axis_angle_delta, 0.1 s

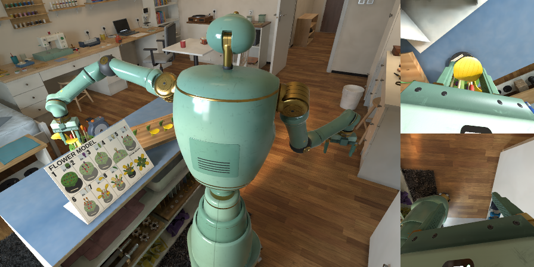R 350 -558 43, 0 -1 -100, 0 -100 1, 110. L -78 727 214, 1 1 -100, -48 88 0, 55. Base. Camera -783 -187 876, 78 27 -57, 29 -95 -5

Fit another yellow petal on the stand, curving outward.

right position: 0.0 0.0 0.0
left position: -0.1 0.0 -0.6; rotation: 0.34 0.67 0.65 0.1; gripper: 4.5
base: 0.0 0.0 0.0
